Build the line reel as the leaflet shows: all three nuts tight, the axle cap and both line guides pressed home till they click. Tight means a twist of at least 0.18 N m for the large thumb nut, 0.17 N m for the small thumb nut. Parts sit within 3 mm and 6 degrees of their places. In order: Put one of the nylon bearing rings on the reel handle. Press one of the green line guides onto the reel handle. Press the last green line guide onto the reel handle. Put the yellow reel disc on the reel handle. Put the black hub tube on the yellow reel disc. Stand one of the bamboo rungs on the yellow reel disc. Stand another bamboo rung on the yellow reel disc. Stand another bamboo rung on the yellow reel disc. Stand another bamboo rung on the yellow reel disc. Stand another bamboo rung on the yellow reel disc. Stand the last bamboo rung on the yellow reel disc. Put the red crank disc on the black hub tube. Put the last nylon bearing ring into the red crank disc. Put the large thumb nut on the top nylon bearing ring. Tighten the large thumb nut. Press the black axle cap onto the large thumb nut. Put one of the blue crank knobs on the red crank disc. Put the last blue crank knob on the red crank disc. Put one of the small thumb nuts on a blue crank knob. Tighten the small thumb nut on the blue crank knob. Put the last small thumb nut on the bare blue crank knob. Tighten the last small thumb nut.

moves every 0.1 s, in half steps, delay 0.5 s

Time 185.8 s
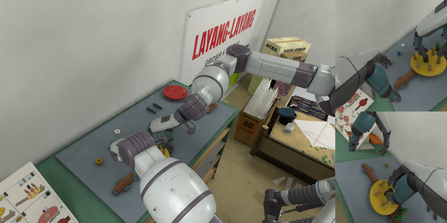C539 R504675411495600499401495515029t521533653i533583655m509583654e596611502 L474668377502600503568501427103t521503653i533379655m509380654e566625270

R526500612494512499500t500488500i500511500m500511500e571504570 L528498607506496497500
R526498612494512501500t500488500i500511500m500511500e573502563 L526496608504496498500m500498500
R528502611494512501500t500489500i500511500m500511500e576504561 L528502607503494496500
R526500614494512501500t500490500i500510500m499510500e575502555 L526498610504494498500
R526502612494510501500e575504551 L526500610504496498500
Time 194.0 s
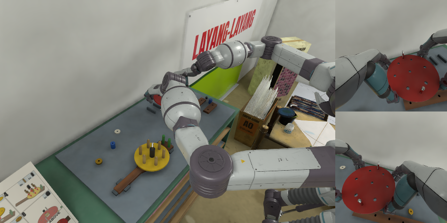C539 R525673508482595475427504568100t517497653i531622654m509614654e658614554 L502670479517595525586498448102t517503653i532377654m509385654e540625338

R483498426t506503501e448500472 L490498437e513498442
R483498426e448502470 L492502437i502507501e515500442
R480496424e448500468 L492500435t505496501e517498441
R480498424t507504501i501497501m500499500e447502466 L492502435t505498501i501506501m500499500e517496445
R480496424e449502466 L490500435e517496445
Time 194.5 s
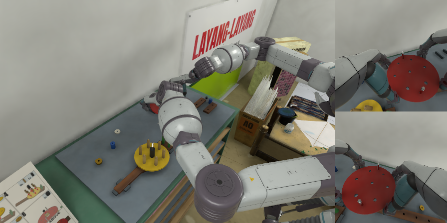C539 R520672490482595475427504568103t517496653i531621654m509616654e646614549 L498670461517595525586498448103t517503653i531377654m509383654e542624321

R483496426e449500464 L492500435t505499501i502505501m500498500e520496447
R483498426e449502462 L492500435e522498447
R481496426e449500460 L490498437e522496449
R483500426e448502458 L492500435t505495501i502507502m500501500e522496451
R481498426e450500456 L492500435t505492502i502509502m500503500e524494451
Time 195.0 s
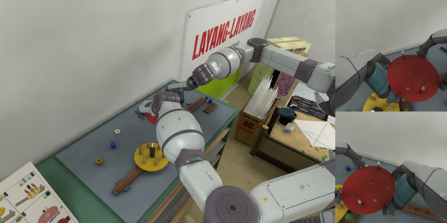C539 R516673471483595475427504568104t517496653i532622654m509617654e634614542 L494670442517595525586498448102t517503653i532377654m509385655e546624305

R481496426500498502500t506504501m500501500e452500456 L490498435t505491502
R481496426e454502455 L490500437t505493501
R483500428500500500500t506503501e454504451 L492502438
R483504432e456504451 L493506442
R485512441e462508456 L494514450t505495501i501508501
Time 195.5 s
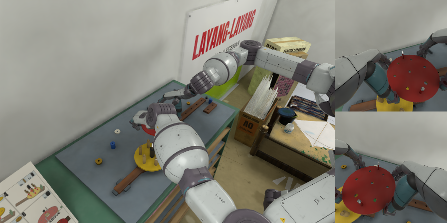C539 R513673453483595475427504568103t517496652i532621654m509617654e621615533 L491670424517595525586498449103t517504653i532377654m509383655e552623291

R489520459t507504501e476512471 L498522470500500498500t505497501i501507501m500499500
R493520477t507505502 L500522488t505498501m500498500
Rm500499501 L504516501t506498501i502506501
R498504496 Lt506498501i502505501m500498500
Rt508507502i502496501m500498500 L507500505
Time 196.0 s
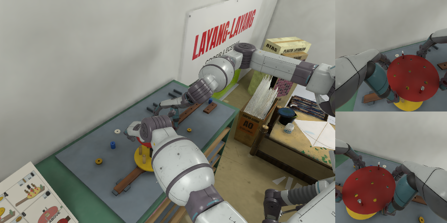C539 R509673435483595475426504568104t517495652i531622654m509617654e610615521 L487670406517595525586498449101t517502653i532376654m509386655e558621279

Rt509510502i502494501m500497499
Rt509511502 Lt506496501i502506501
Ri501493501m500498500 Lt506495501m500501500
Rt508509501i501494501 Li502507502
Rt509506501i501494501m500501500 Lt506496501
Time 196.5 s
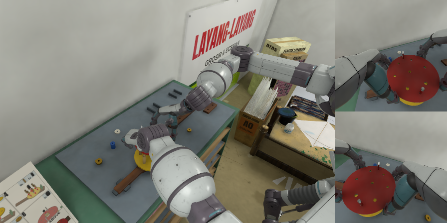C539 R507677430483595475426504567104t517495653i531622654m509617655e607617517 L485674401517595525586498449103t517504653i532377654m509384655e561622277

Rt507504501i501495501m500502500 Lt505498501i502506502m500499500
R496504497t507503501i501496501m500503500 L507508507500502498500t505499501
R494510497498500500500t506503501i501497501 L505514507
R494514499498500498500t506503501m500502500 L505518507499502496500t506496501i501507501m500501500
R496512499 L505516507t506492502i501510502m500503500
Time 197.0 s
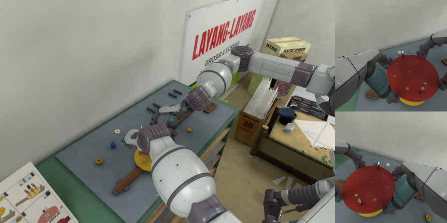C539 R508677430483595475426504567100t517497653i532622654m509614654e607618517 L485674401517595525586498449102t517503653i532376654m509384655e561622276

R498508496t507504501 L505512507t505488502i501511502m500505500
R497504494t507506502i502495501m500499500 L505508505t505490502i502510502m500503500
R497504494t507507502m500498500 L507504505t505492501m500501500
L507504505t506494501i502509501m500499500
R498502496t508508502i501494501m500498500 Lt506495501i502508501m500498500
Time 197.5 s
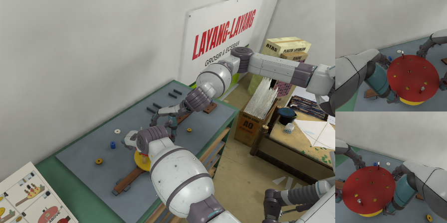C539 R507679430484595474426506567104t517495653i531622654m509617654e607619517 L485677401519595525586497449103t517503653i531376654m509384655e560623277

Rt508509502 L505502507t505497501
Lt505498501i502507502m500497500
Lt505498501
Rt508508501 Lt505498501i502506502m500498500
Rt508507501i501495501 Lt505496501i502507501m500501500
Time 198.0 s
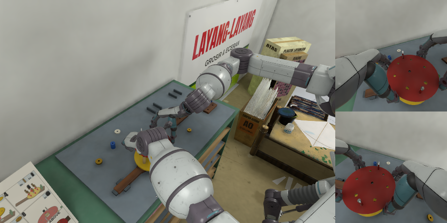C539 R507681430484595474426506567102t517496653i532622654m509615654e607620517 L485679401519595525586496449100t517502653i531376654m509387655e560624277

Lt505492502i502510502m500502500
Rt508506501m500501500 Lt506488502i502512502m500504500
Rt506504501i501497501m500502500 Lt505490502i502510502
R497504494498502500500t506503501 L507506505498502500500m500501500
R497510492498504500500m500502500 L505512505498504500500t505493501
R499514494498504500500t505502501 L505516507t505495501i502509502m500499500
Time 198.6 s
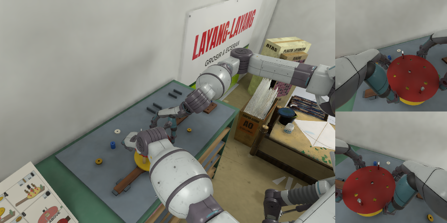C539 R507681431484595474426506567101t517496653i531622654m509615654e607620517 L485679402519595525586496449103t517503653i531377654m509384655e560624277

R499514494t507504501e495504495 L503516508500504500500m500498500
R497516494498502502500t507506502i502496501m500499500e495504495 L505516505500504500500t506496501i501508501
R497516494t507508502i502495501m500498500 L507518505
R497512494 L507514505
R498506496t508509502i501494501m500498500 L507510505i502508502
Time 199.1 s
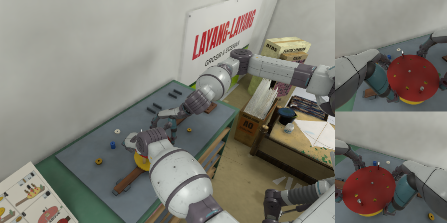C539 R507683430484595474427506568104t517495652i531622654m509617654e607621517 L485681401519595523585496448100t517502653i532376654m509387655e560624278

R498504496 Lt506496501m500499500
R497504494 L507506505t506497501i502507502
Rt508508502i501495501 Lt505497501
Rt508507502m500501500 Lt505496501i502508502
Lt505495501i502509502m500501500
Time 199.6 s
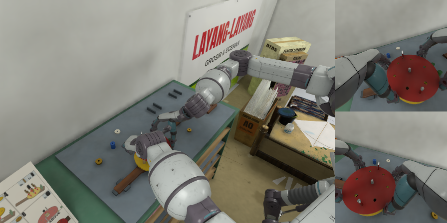C539 R508687430483595474428506569102t517496653i532622655m509615654e607623517 L485685402519596523585496447102t517503653i531377653m509385655e560626278

Lt506493501
Rt509509501i501493501m500499500
Rt509510502
Lt505496501
Rt509508502i501494501 Lt505497501i502508501m500499500
R496500497t508506501i501495501m500501500 Lt505499501i502507501m500498500
R496502497 L507504507i502506501
R498506496 L507506507500502500500t505499501m500498500
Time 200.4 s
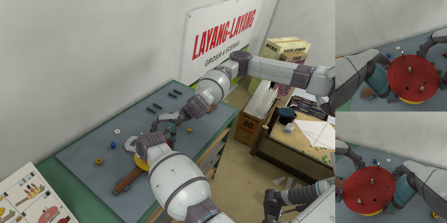C539 R508688430483595473428506569102t517496653i531622654m509615654e607624517 L485685402519596523585496447101t517502653i531376654m509385655e560626278

R498506496t508506502i501496501m500501500 L507506507t505497501m500499500
R498504496t507504501m500502500 L507506505t505493501i502508502m500502500
R498502496t506504501i502497501 L507506505t505491502i502510502m500503500
R498502496t507505501i502496501m500501500 Lt505491502i502511502m500503500
Rt507506502i502495501m500499500 Lt505493501i502509502
R496500497 Lt505495501
Rt508506502 Lm500499500
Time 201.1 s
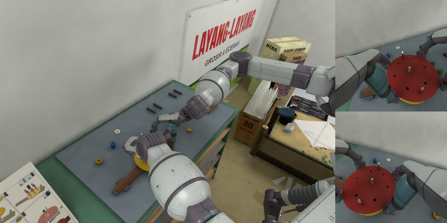C539 R508689430483595473428506569102t517496653i531622654m509615654e607625517 L485686402518596523585496447104t517504653i531376654m509383655e560627279

R497498494500500502500t508508502i501494501m500499500 Lt505497501i502508502
Rt508510502i501493501m500498500 Lm500498500
Lt505498501i502507501
R496496497t508510502 Lt506496501i502508501
Ri501494501 Lt506494501i502509501m500501500
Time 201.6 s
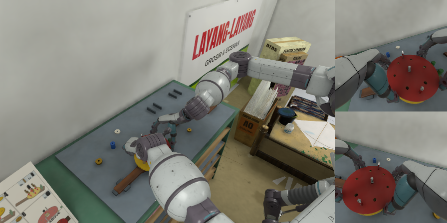C539 R508690430483595474428506569103t517496653i531622654m509616654e607625517 L485687402518596523585496447101t517502653i532376654m509386655e560627279

Rt508508501 Lt506493501
R496498497t508507501i501495501m500501500 L507504505t505494501
R496500497500500500500 L507506505t505497501i502508502m500499500
R496502497t507505501i501496501m500502500 L505508505502500498500t505498501i502507502
Rt506504501 Lt505499501m500498500
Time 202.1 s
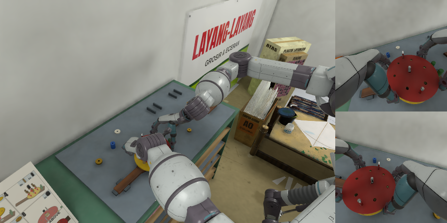C539 R508690430483595474428506569101t517496653i531621654m509614654e607626517 L485687402518596523585497447102t517503653i532376654m509384655e560627278

Rt504502501i501498501 Lt503499501i501503501m500499500
R500498500t500501500i500499500m500499500 L504500501t500499500i500500499m500501500
R502498502t501500500i500501500m500499500 L502500500t500499500i500499500m500501500
R502498504t500499500m500501500 L499502496t501500500i500499500m500499500
R503498506i500501500 L495500495t501501500i500499500
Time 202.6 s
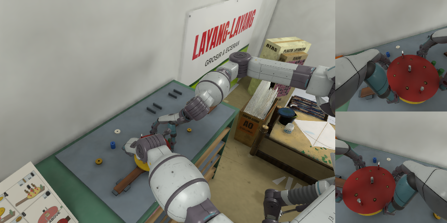C539 R508691430483595474427506569102t517496653i531622654m509615654e607626517 L485688402519595523585496447103t517503653i532376654m509384655e560628279

R503500508502500500500t500498500i500501500m500502500 L495500493t500502500i500499500m500498500
R505500507t502496500i501504500m500508500 L495500493t501505500i500496500m500494500
R505500507t503494500i502506499m500511500e505492507 L495500493t503507499i501498501m500489500
R505500507t504493499m500512500 L495500495t504508499m500488500
R505500507 L495500495i502499500
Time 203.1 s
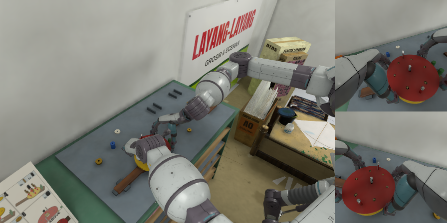C539 R508690431483595474428506569104t517495652i531623654m509616654e608626517 L485688401519595524585496447104t517504653i531374653m509384655e560628278

R505500505i501501500 L495502495
Lt501500500
hold
hold
hold
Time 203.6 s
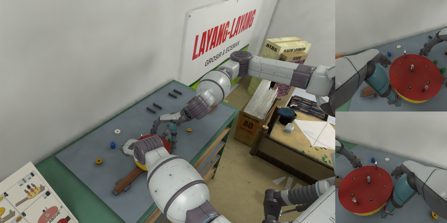C539 R509690433483595474428505569119t520487652i533629653m509628655e609625519 L483688400519595524585496447119t520513652i532372654m509372655e560628278

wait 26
L500488500e500488498
L500474500
L500456500
L500448500
L498452500
L500468500
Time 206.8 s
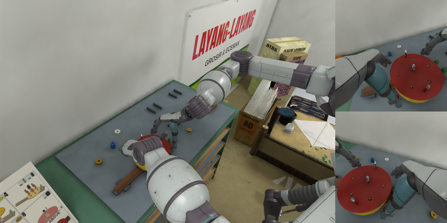C539 R510690433483595474428505569119t521486651i534630653m509630655e609625519 L483688399519595523585496447119t521514652i534370653m509370655e560628278

L500484500
hold
hold
hold
Lm500501500
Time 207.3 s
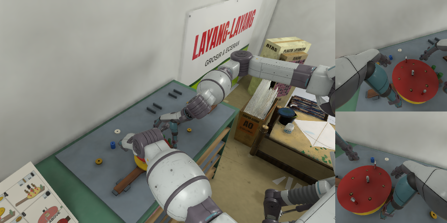C539 R510690433483595474428505569119t521486651i534630653m509630655e609625519 L483678399519595524585496447119t521514652i534370653m509370655e560624277

Li497500500m499514501
Li493500500m498553484
Li491501500m498566460
Li492501499m500555446
Li494501500m501525459
Lm501507481
Li499497499m501503491
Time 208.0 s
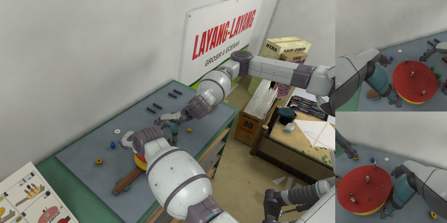C539 R510690433483595474428505569119t521486651i534630653m509630655e609625519 L483676399519595523585496447119t521514652i533370653m509373655e560623277

Lm500501494
hold
hold
R500482500 L492498515t500492501i500503501
R500460502 L482498531502502500500t500488501i499507502
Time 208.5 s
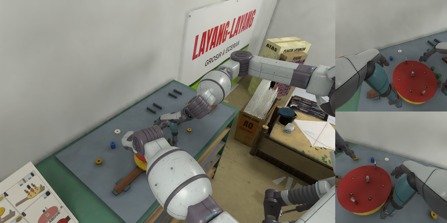C539 R510690433483595474428505569119t521486651i534630653m509630655e609625519 L483676399519595524585496447085t521514652i522372653m508445599e560623277

R503432508e503462510 L470498548t500486501i499510502e471502544
R509418511e506452515 L463498557502502500500t500488500i500510501e467502557
R514420516e512454519 L462496563502502502500t500489500i500510500e466504563
R519438524502498498500e517462522 L460496564502504502500t500490500i500509500e468506565
R526456529509490495500 L460496566504504501500t500490496i500510500e470506566
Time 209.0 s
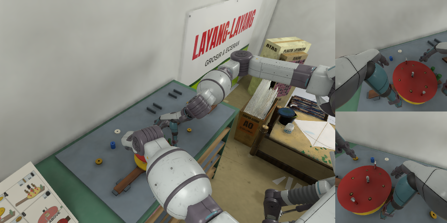C539 R510689433483595474428505569119t521486651i534630653m509630655e609624519 L482676400519595524585496447083t521512652i522371653m508446593e560623278

R533466538515482492500 L460498566t501489489i500510497
R545474551521476489500 L460498564502502502500t502489483i500510493
R556486563525474487500 L462500563502502500500t502492485i501509488
R556496563525474487500e548468542 L460498566504502501500t502496490i503509484
R547502557521474487500e543470535 L460498566504502501500t501496496i503508489
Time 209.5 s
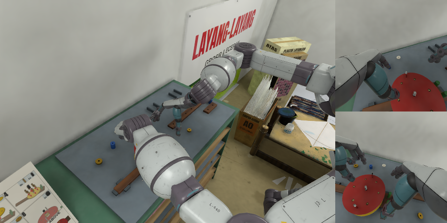C539 R513671437483595475427505568119t521486651i534630653m509630655e612614524 L473675415520595525583497444055t521492653i521387655m508446593e551625293

R535504540515480490500 L460504564t501492497i500503504m500500498
R524504527511488495500 L459508562502502502500t500499499i500498501m500500499
R519510522 L461518561504504501500t499502502i500499499e490506582
R519514522 L461526559t500497502i502508493m500500498
R512512515500500498500 L465538555502502502500t500501500i500499498m500500501
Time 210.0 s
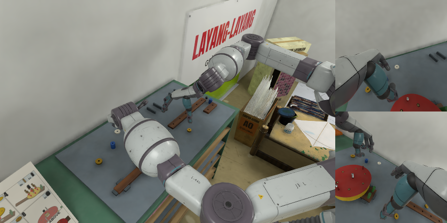C539 R525665451495599491415500552119t521486651i534630653m509630655e622605533 L462674432521594527581498442031t524477635i523404642m508446593e544627313

L472550548502502502500i500500497
R500500500 L476562537t500501499i500500498
R500500498 L479568527t500501500i500501498
L486572518
L494572513
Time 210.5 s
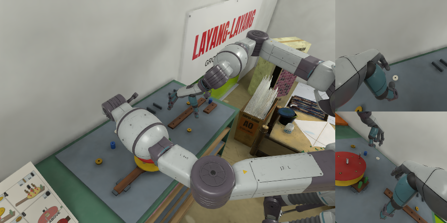C539 R533667460499600500410499543119t521486651i534630653m509630655e629603539 L451677449523593529580499440026t524474634i524408638m508446592e540628336

L497560506
L498546500
L498522498e502506500
L500508498e499498494
Le501498496
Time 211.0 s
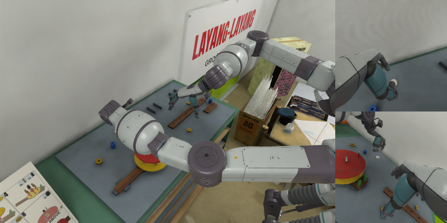C539 R533668460500600500410500543119t521486651i534630653m509630655e630603539 L446693458523592530579500439025t524474633i525410635m508446593e542636355

L500498502
hold
hold
hold
hold
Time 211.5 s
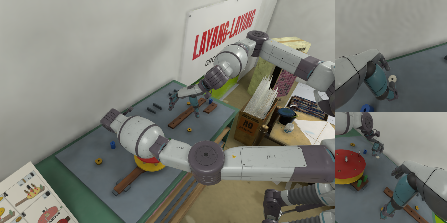C539 R533668460500600500410500543119t521486651i534630653m509630655e630604539 L445703459523593530579500439026t524474634i525409635m508446593e543640359

hold
hold
L501512508
L500524514
L500532512
L499530506
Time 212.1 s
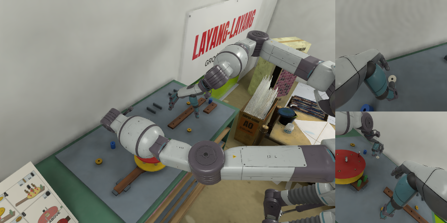C539 R533668460500600500410500543119t521486651i534630653m509630655e630603539 L445703459523593530579500439026t524474634i525409635m508446593e543640359

L500520502
L500506500
hold
hold
hold
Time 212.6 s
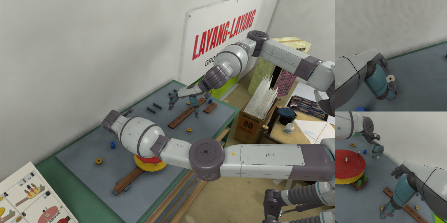C539 R533668461500600500410500543119t521486651i534630653m509630655e630603539 L445708461523593530579500439026t524474634i525409635m508446593e544642363

L500504500
L500508500
L500510500
L500510500
L500500500
hold
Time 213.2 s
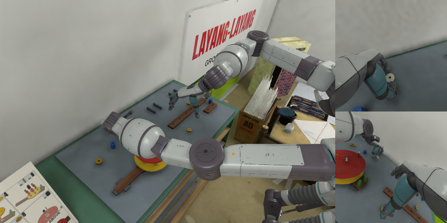C539 R533668460500600500410500543119t521486651i534630653m509630655e630603539 L445709461523593530579500439026t524474634i525409635m508446593e545643365

hold
hold
hold
hold
hold
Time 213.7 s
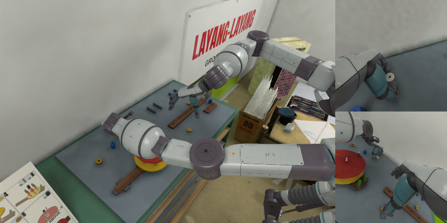C539 R533668460500600500410500543119t521486651i534630653m509630655e630603539 L445710461522593530579501439026t525474633i525409635m508446593e545643366

Lt499496500i500503500
Lt500495500i501505500
Lt500495500
Li500505501
Lt500498500i500505501
Li501505500
Lt500498500i501506500
Lt500497500i501506500
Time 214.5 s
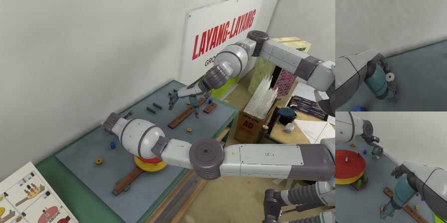C539 R533668460500600500410500543119t521486651i534630653m509630655e630603539 L445710461522593530579501439022t524471633i525412635m508446593e545643365

Lt500496500
Lt500500499i500501499
Lt500499499i500503498m500500498
Lt500498498m500500496
Lt500496499i501504499
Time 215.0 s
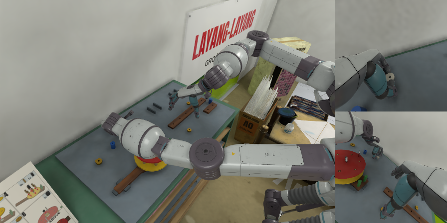C539 R533668460500600500410500543119t521486651i534630653m509630655e630603539 L445710461523593530579500439014t524468633i526419635m508446593e545643365

Li501505498m501500496
Lt500498499i501504499m501500496
Lt499498499m500500496
Lm500500496
hold
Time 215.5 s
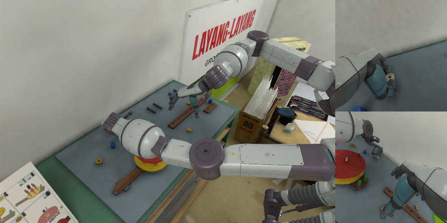C539 R533668460500600500410500543119t521486651i534630653m509630655e630603539 L445710461523593530579500439012t525467633i526422635m508446591e545643365

Li500504498
Lm500499499
Lt500497499i501505498m500499498
Lt500496498m500499497
Li501506497m500499497
